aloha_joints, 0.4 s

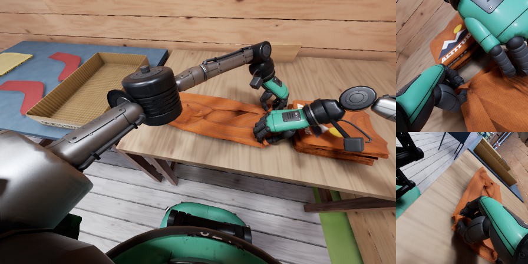R joints 93 69 -97 115 115 -51 -58, 420 -155 815, 0 5 -100, 1 100 5, 4, tips 17 45 117, 21 63 123, 4 65 123, -13 67 122, -28 69 110. L joints 88 -9 -80 37 105 -65 -61, 565 -170 816, 0 -2 -100, 14 99 -2, 5, tips 17 -44 118, 20 -63 123, 4 -65 123, -12 -67 121, -28 -69 109. Torso joints 187. Base. Head 11 46. Camera 160 16 1218, 53 14 -84, 20 -98 -4
[1.536, -0.156, -1.400, 0.643, 1.835, -1.132, -1.067, 0.05, 0.017, -0.044, 0.118, 0.020, -0.063, 0.123, 0.004, -0.065, 0.123, -0.012, -0.067, 0.121, -0.028, -0.069, 0.109, 1.629, 1.208, -1.698, 2.009, 2.007, -0.898, -1.009, 0.04, 0.017, 0.045, 0.117, 0.021, 0.063, 0.123, 0.004, 0.065, 0.123, -0.013, 0.067, 0.122, -0.028, 0.069, 0.110, 0.187, 0.000, 0.000, 0.000, 0.200, 0.801]

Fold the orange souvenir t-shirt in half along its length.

[1.532, -0.145, -1.398, 0.649, 1.833, -1.134, -1.071, 0.00, 0.017, -0.048, 0.118, 0.021, -0.053, 0.122, 0.004, -0.060, 0.123, -0.012, -0.060, 0.121, -0.027, -0.063, 0.109, 1.628, 1.195, -1.699, 2.005, 2.001, -0.895, -0.998, 0.00, 0.017, 0.049, 0.118, 0.021, 0.055, 0.122, 0.004, 0.059, 0.123, -0.013, 0.060, 0.122, -0.027, 0.063, 0.110, 0.187, 0.000, 0.000, 0.000, 0.201, 0.800]
